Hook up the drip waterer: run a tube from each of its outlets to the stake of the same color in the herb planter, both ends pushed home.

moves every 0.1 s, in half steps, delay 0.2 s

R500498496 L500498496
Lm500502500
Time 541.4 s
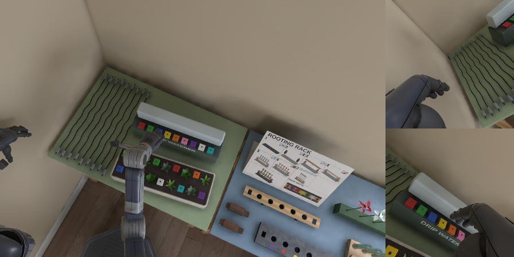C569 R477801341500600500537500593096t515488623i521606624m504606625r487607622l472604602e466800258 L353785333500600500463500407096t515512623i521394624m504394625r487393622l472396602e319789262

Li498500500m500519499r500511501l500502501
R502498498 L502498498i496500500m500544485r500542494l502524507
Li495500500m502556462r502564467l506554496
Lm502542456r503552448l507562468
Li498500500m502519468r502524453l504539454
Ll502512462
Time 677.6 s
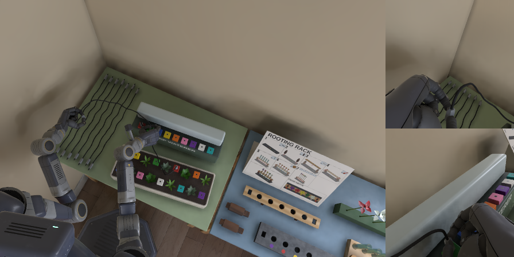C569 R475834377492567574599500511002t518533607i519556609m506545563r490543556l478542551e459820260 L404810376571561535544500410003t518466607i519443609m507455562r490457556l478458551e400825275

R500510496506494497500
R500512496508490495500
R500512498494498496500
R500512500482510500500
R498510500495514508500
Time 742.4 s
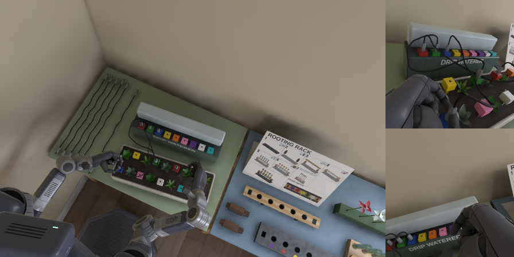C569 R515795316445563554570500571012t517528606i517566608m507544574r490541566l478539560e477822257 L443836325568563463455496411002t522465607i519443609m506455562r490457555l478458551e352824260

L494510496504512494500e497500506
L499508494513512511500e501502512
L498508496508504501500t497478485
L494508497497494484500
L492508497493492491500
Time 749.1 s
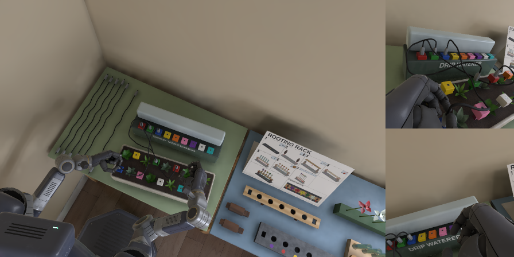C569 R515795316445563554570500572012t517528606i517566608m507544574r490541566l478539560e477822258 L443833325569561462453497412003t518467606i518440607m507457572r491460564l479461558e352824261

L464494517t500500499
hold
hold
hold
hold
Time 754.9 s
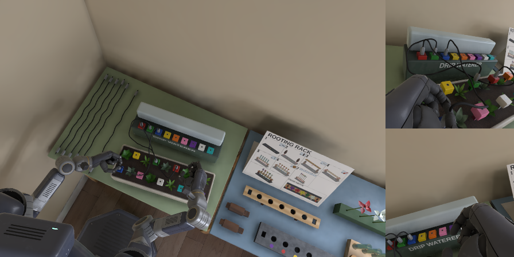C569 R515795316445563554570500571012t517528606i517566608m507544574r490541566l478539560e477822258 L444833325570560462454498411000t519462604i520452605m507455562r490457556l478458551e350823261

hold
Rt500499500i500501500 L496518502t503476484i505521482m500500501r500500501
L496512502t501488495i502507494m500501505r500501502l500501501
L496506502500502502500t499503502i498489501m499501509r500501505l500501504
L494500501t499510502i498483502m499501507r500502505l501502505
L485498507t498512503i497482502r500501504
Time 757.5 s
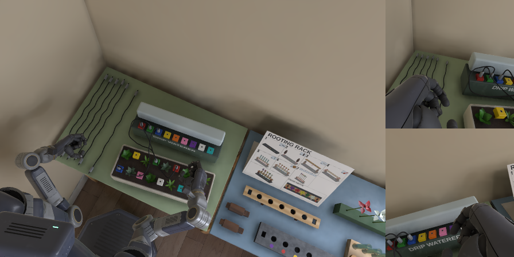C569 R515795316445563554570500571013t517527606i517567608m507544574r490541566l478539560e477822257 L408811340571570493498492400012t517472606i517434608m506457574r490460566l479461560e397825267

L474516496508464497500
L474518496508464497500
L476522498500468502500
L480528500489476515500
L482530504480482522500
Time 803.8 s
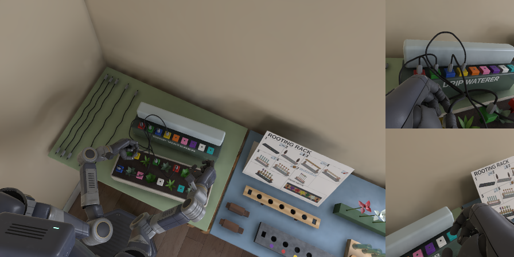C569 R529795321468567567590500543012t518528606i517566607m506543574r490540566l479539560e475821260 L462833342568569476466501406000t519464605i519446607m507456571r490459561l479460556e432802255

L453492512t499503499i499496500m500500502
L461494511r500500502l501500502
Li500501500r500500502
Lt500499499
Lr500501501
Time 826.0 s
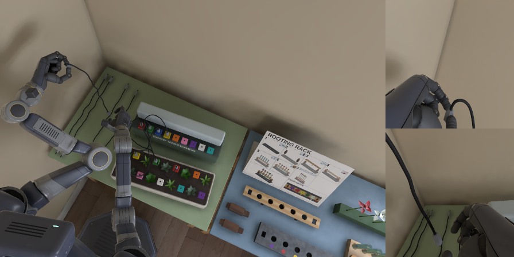C569 R430819383437568537551500586017t517524606i517569608m506543574r490540566l479539560e454814268 L412724388575545548533538414002t518466606i518442608m507455563r490457556l478458551e432765318

R481500508
R490500505
R496498500502500500500
hold
hold
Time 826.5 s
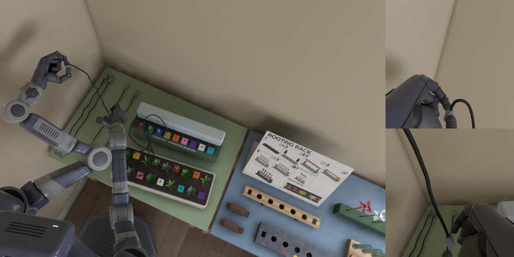C569 R426819385437568537551500586017t517524606i517569608m506543574r490540566l479539560e452812269 L412724388575545548533538414002t518466606i518442608m507455563r490457556l478458551e432765318

R500500498t501504500i501496500
R500502500500500502500t501505500i501495500
R500502500
Ri500495500
Ri500495500
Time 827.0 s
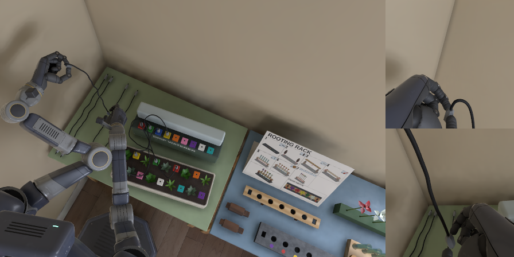C569 R426820385437568537551500586012t517528606i518566608m506543574r490540566l479539560e452812269 L412724388575545548533538414002t518466606i518442608m507455563r490457556l478458551e432765318

Rt500501500i500495500
Rt500503500i501495500
Rt500504500i501495500
Rt500504500i501495500
Rt500501499i500499499
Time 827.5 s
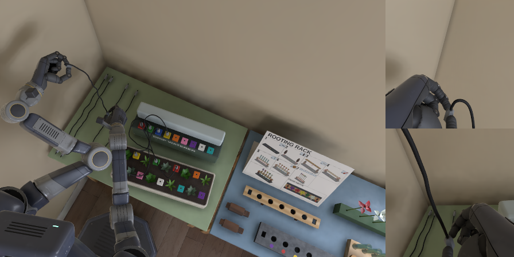C569 R426820386437568537551500586005t518531606i518559608m506543574r490540566l479539560e452812269 L412724388575545548533538414002t518466606i518442608m507455563r490457556l478458551e432765318

Rt501507496i501493495m500500498r500500498l500500498
Rt501513493i502488492m500500497r500500497l501500497
Rt502516492i503485491m500500497
Rt501514492i503486492m500500497r500500497l501501497
Rt500511494i502489494m500500497r500500497
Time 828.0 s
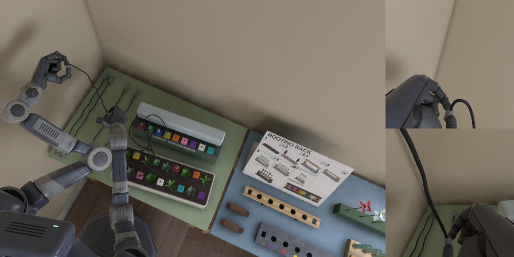C569 R426820386437568537551500586002t518533606i519557607m506543572r491540564l479539558e452812269 L412724388575545548533538414002t518466606i518442608m507455563r490457556l478458551e432765318

Rt500507496i501492496m500500497l500500498
Rm500500497r500500497l500500498
Rm500500497l500500498
R506496495t500508496i502491496m500500497r499500497l500501498
R519488492498506500500
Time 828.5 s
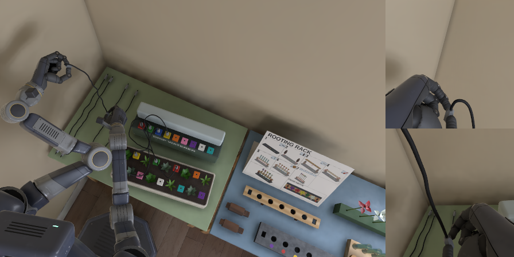C569 R426820386437568537551500586002t518533607i518557608m506544568r491540560l479540554e452812269 L412724388575545548533538414002t518466606i518442608m507455563r490457556l478458551e432765318

R535482487496512500500m500500497r500501498l500501498
R546474482496518500500
R558472477496522500500 L498504496
R569468472496526498500t500509495i501491495m500501499r499501499l500501499 L494522497
R579468469496530498500 L492540501
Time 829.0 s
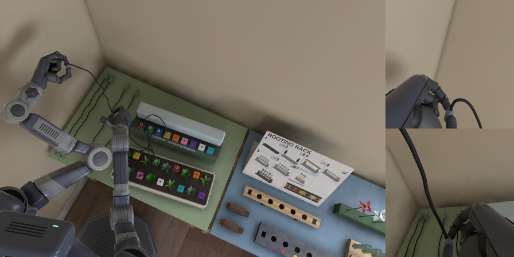C569 R434815383441569542559502580002t518533607i519557608m506544563r490541557l479541551e452813268 L412724388575545548533538414002t518466606i518442608m507455563r490457556l478458551e432765318

R585470465496532500500t501511494i502489493r499501499 L490558503498500500500
R590476462496534500500t501513493i502487492m500501500r500502499 L494570497496500500500e502544480
R590480458496536498500t501514492i501486491 L507582485492498499500e511552461
R588486453498536498500t502516490i499485490 L522588474490498501500e517562443
R589492449500536500500t502518489i501483488 L533592467486496501500e516566427
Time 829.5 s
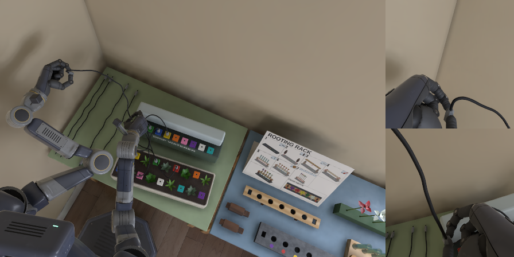C569 R460808374458571556582504557002t518534607i521557608m506545563r490543556l478542551e454816265 L410742388575546547534535413002t518466606i518442608m507455563r490457556l478458551e433776313

R587496447500536498500 L537594465484496501500e515566417
R583502445500536498500 L537594463484496501500
R579506443502536498500 L535594465484496501500
R579508441504536498500 L535594465484494501500
R576508438504536496500 L535594465484494501500e488550401
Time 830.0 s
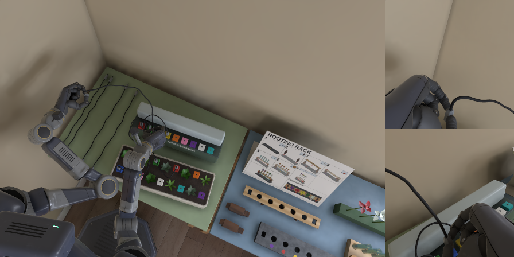C569 R484807360480571567597503526003t518533607i519557608m506545563r490543556l478542551e457820258 L420768379574552543537522410002t518466606i518442608m507455563r490457556l478458551e436794291

R572508438506534497500t502515491i503485491 L537594465484496501500e482540404
R563516445506530497500i503486491 L535592465484496501500e476534410
R551532464504526498500t501511493i502489493m500500499 L533588467484496501500e473526417
R535544489502518498500t501509494i502491494 L531580471486496499500e476516430
R517550512t501508495i502492495 L526570476488498499500e481508442
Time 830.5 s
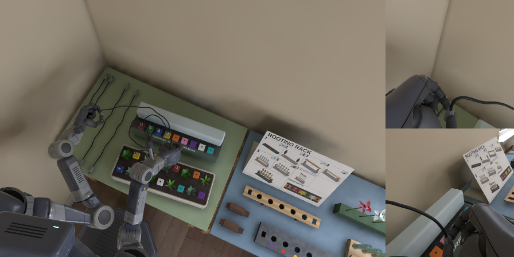C569 R504812346503568574600500496003t518533607i518557608m506545563r490543556l478542551e461825247 L430794370572558538541509409002t518466606i518442608m507455563r490457556l478458551e430806264

R504548520500502500500 L522560480488498501500e488502457
R500538520m500500501 L518548481490498501500
R499526514 L513534485494498501500
R497512506 L505514492
R498502500 L500502496
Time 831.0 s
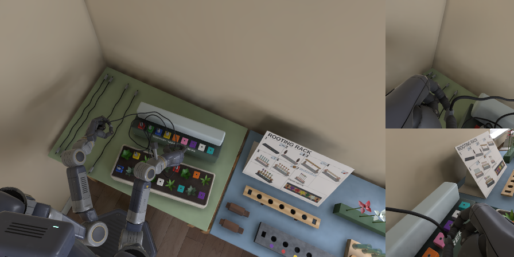C569 R506823350506567574600500492003t518533607i519557608m506545562r490543556l478542551e462825246 L435809365571561534543501410002t518466606i518442608m507455563r490457556l478458551e426807253

hold
hold
hold
hold
R496498500 L498500500
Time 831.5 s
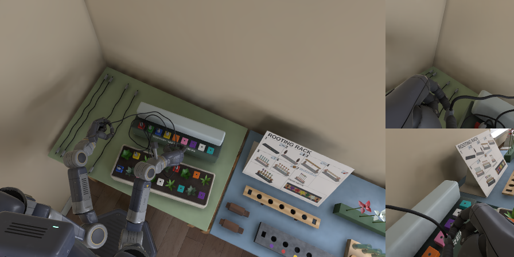C569 R506824350506567574600500492003t518534607i519557608m506545563r490543556l478542551e462825246 L436810365571562534543500410002t518466606i518442608m507455563r490457556l478458551e426807252

hold
L498498500
hold
hold
hold
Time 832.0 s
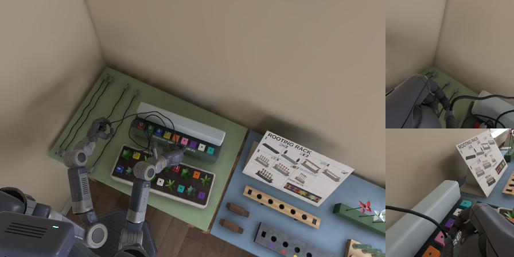C569 R506824351506567574600500492003t518534607i519557608m506545563r490543556l478542551e462825246 L435810365571562534543500410002t518466606i518442608m507455563r490457556l478458551e426807252

hold
R500500500
R501506512502500500500
R502514526
R501522538502500498500
R502526544504500498500
R503526540
R503526534t500509495i501491495 L498500498500500498500
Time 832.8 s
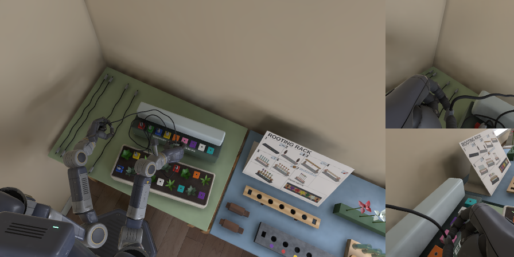C569 R506827356506567574600500493003t518534607i519557608m506545563r490543556l478542551e461824249 L435810365571562534543500410002t518466606i518442608m507455563r490457556l478458551e426807252

R502520524t500508495
R501518516
R499514508e494498503
R498512500e494500499 L500498498
R498508498e498500496
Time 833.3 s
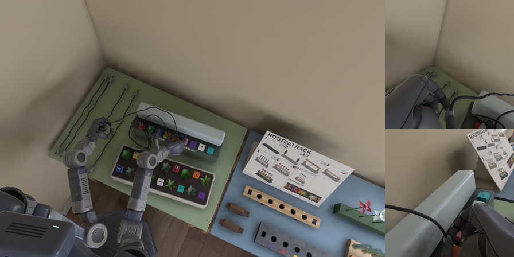C569 R507834365506566575600500493003t518533607i519557608m506545563r490543556l478542551e460822255 L435810365571561534543500410002t518466606i518442608m507455563r490457556l478458551e426807252

R500506498e500500498
R500504498500500500500
R500504498t500510494i502490494
Rt500512494i502488493
Rt501513492i503486491
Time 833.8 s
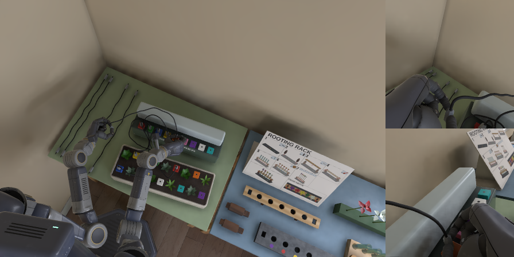C569 R507835365506565576600500493003t518533606i519557608m506545563r490543556l478542551e460822254 L435810365571561534543500410002t518466606i518442608m507455563r490457556l478458551e426807252

Rt501516491i503484490
R498506498t502520487i505481486
R498508498t502521487i505480486
R498512498504494496500t502522486i505479486
R500514498511490491500t501522486
